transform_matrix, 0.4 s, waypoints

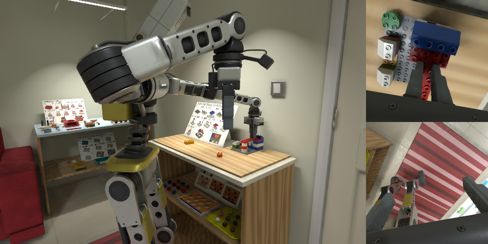R 348 -331 350, 0 0 -100, 0 -100 0, 110. L 546 489 105, 0 0 -100, 70 -71 0, 13. Base. Camera 322 -863 442, -15 97 -18, 99 15 -2
right matrix: 1.000 0.000 0.001 0.348 0.000 -1.000 0.001 -0.331 0.001 -0.001 -1.000 0.350; gripper: 0.110
left matrix: 0.713 0.701 0.000 0.546 0.701 -0.713 0.002 0.489 0.001 -0.001 -1.000 0.105; gripper: 0.013
base: 0.000 0.000 0.000

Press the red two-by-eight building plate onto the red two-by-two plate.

right matrix: 1.000 0.000 0.000 0.349 0.000 -1.000 0.000 -0.330 0.000 0.000 -1.000 0.350
left matrix: 0.729 0.684 -0.003 0.519 0.684 -0.729 0.001 0.497 -0.001 -0.003 -1.000 0.127
